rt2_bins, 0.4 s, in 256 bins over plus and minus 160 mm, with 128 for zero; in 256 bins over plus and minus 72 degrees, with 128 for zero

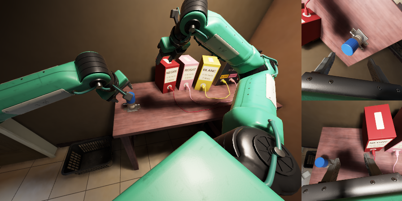R 482 -366 288, 59 -9 -80, -14 -99 1, 59. L 495 -144 179, 41 -40 -82, -4 89 -45, 80. Head -34 43. Camera 123 -48 475, 60 -41 -68, -56 -83 0

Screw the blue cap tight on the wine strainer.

0 128 128 128 128 128 128 118 126 130 129 125 128 130 69 128 128
